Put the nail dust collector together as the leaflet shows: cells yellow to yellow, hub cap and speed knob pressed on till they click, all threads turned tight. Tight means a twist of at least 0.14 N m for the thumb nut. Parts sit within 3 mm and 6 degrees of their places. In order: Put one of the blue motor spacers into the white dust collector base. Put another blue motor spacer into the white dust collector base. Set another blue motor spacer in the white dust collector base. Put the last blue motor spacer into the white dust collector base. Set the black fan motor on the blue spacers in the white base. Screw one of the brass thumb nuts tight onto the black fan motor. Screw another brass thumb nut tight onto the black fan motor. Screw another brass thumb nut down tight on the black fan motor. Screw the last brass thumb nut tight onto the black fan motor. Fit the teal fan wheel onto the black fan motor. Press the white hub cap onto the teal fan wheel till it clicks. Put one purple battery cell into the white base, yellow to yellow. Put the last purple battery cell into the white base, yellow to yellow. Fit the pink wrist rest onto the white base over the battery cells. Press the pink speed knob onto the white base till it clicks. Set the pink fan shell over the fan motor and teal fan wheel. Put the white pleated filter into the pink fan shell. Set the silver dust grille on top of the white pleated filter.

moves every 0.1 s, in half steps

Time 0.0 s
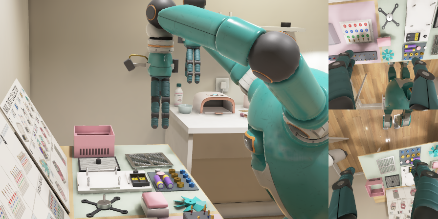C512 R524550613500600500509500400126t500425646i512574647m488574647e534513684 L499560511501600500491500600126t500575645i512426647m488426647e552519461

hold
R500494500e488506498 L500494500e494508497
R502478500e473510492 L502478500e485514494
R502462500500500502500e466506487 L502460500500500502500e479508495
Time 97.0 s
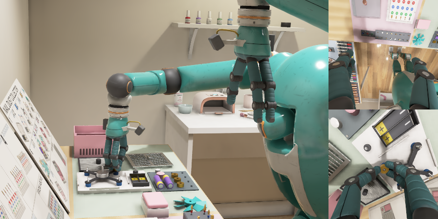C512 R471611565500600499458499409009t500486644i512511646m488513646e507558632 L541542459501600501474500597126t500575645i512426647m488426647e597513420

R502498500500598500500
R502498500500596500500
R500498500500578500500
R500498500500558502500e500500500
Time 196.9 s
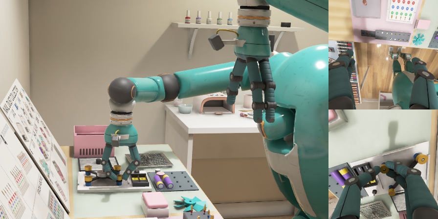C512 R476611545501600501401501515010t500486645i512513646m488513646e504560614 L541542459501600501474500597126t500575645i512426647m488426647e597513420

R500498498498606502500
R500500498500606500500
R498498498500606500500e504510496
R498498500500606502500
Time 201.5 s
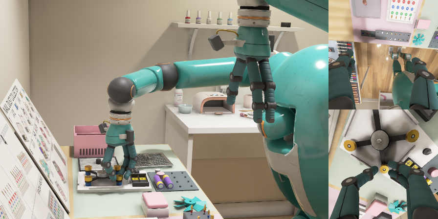C512 R475611545500600499563501577021t500480645i512518646m488519646e502552615 L541542459501600501474500597126t500575645i512426647m488426647e597513420

hold
hold
Rt500504500i500495500m500496500
R500502500500502500500
R500502500500504500500m500496500
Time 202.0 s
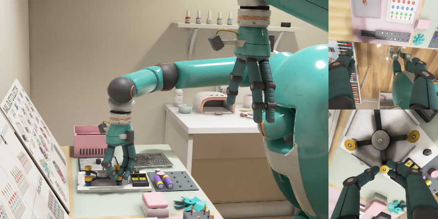C512 R475611545500600499563501578016t500483645i512515647m488516646e502552615 L541542459501600501474500597126t500575645i512426647m488426647e597513420

R500500500500514500500t500499500i500499500m500501500e498494500
R500500500500548500500t500504499i500497499m500497499
R500500502500584500500t500509496i500493497m500493497
R500500502500602500500t500507497i500494498m500494498
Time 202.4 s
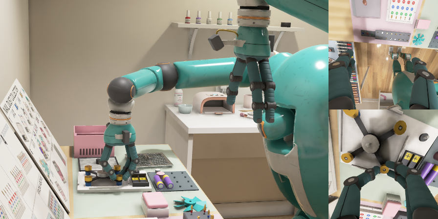C512 R475611545500600500590500543012t500485644i512513646m488515646e502552615 L541542459501600501474500597126t500575645i512426647m488426647e597514420

R500500502498606500500t500508497i500494498m500493498
R500498502498606502500t500509496i500493497m500492497e500502502
R500498502500606502500t500511496i500492497m500491497
R500498500500606500500t500513494i500491496m500490496
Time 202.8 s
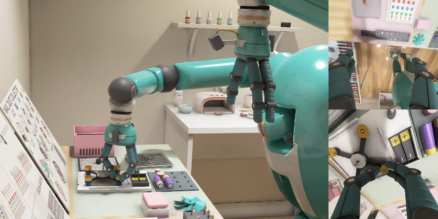C512 R475611545499600500597501476011t500485644i512512646m488514646e502553616 L541542459501600501474500597126t500575645i512426647m488426647e597514420

R500498500498606500500t500515494i500489496m500488496
R500498500498606502500t500513494i500491496m500490496
R502498500500606502500t500509496i500493497m500493497e502502502
R502498500500606500500t500510496i500492497m500492497
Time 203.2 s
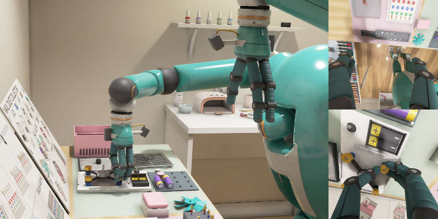C512 R475611546499600500543501410010t500486644i512513646m488514646e503555615 L541542459501600501474500597126t500575645i512426647m488426647e597513420

R500498500498606500500t500512495i500491496m500490496
R502500500498606500500t500514494i500489496m500489496
R502498500500606502500
R502498500500606500500t500511495i500491496m500490496e500504496
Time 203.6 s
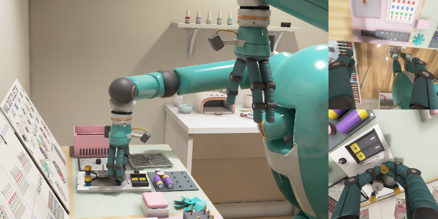C512 R475611546500600501476500403010t500486644i512512646m488514646e503557615 L541542459501600501474500597126t500575645i512426647m488426647e597513420

R502498500500606500500t500512495i500490496m500489496
R502498500500606502500
R500498500500606502500
R500498500498606500500m500490496
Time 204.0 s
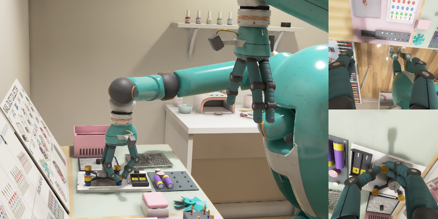C512 R476611545500600501410501457010t500486644i512512646m488514646e504559614 L541542459501600501474500597126t500575645i512426647m488426647e597514420

R500500500498608500500t500510496i500492497m500492497e502508498
R500498498500606502500t500511495i500491496m500491496
R500498498500606502500t500510496i500492497m500492497
R500500500500606500500t500511494i500491496m500491496
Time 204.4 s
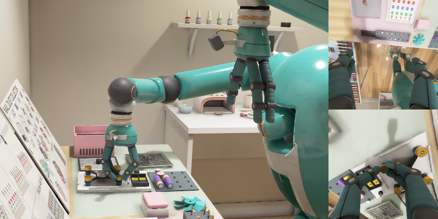C512 R475611545500600500403500525010t500486644i512512646m488514646e504562613 L541542459501600501474500597126t500575645i512426647m488426647e597513420

R500498500500606500500t500511495
R500498500500606502500e502510498
R500498500498606502500t500513494m500490496
R500498500498606502500t500511495i500492497m500492497
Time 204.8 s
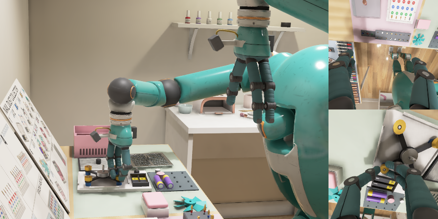C512 R475611545501600500450501586010t500486644i512512646m488513646e505565613 L541542459501600501474500597126t500575645i512426647m488426647e597514420

R500498500500598500500t500508497i500494498m500494498
R500498498500562500500t500510496i500493497m500492497
R500498498500524500500t500509497i500494498m500494498
Rm500493497
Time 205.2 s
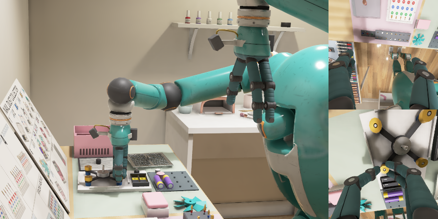C512 R475611545501600499495501600010t500486644i512513646m488514646e506567612 L541542459501600501474500597126t500575645i512426647m488426647e597514420

Rt500508496
Rm500493497
hold
hold
R502496500
hold
Rt500509497i500492497m500492497
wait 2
Rt500504498i500496498m500496498
R502496500500498500500t500500499i500499500m500499500
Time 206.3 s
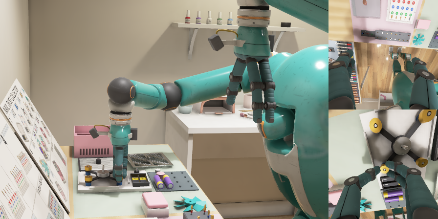C512 R475611544501600500495501600011t500486644i512513646m488514646e506567612 L541542459501600501474500597126t500575645i512426647m488426647e597514420

R502494500500494500500t500498500i500502500m500502500
R500492498500486500500t500498500i500502500m500502500
R502496500500452500500m500502500
R502500500500412500500e494480506
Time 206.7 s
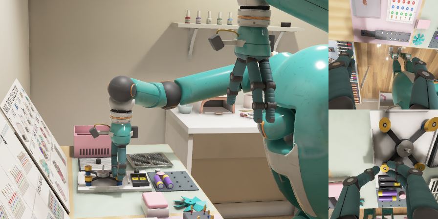C512 R475610544501600499469501595016t500483644i512516646m488517646e505566612 L541542459501600501474500597126t500575645i512426647m488426647e597514420

R502500502502394498500
R500498502502390498500
R502502502500390498500
R500500502500390500500
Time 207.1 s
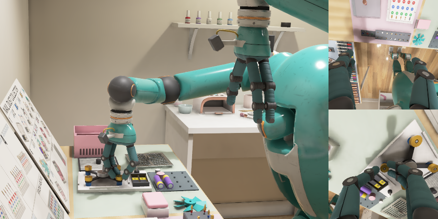C512 R476610545501600500410501543016t500483644i512516646m488517646e504562613 L541542459501600501474500597126t500575645i512426647m488426647e597513420

R500500502500390500500t500499500i500502500
R500500502500390498500
R500500502500390498500t500498501m500501500e496482506
R498500502502390500500
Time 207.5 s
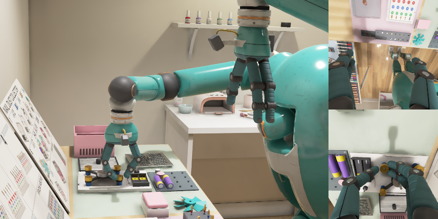C512 R476610545500600501407501463019t500482645i512518646m488517646e504559614 L541542459501600501474500597126t500575645i512426647m488426647e597513420

R498498502502390500500i500501500
R500500502500390498500t500499500
R498500502500390498500
R498500502500390500500
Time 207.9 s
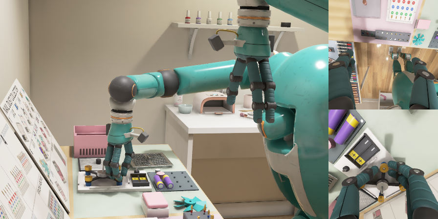C512 R476610546500600501454501411020t500481645i512518646m488518646e503557615 L541542459501600501474500597126t500575645i512426647m488426647e597513420

R498500500500390500500e496484502
R498500500502390500500
R498498500502390500500
R498500498502390498500
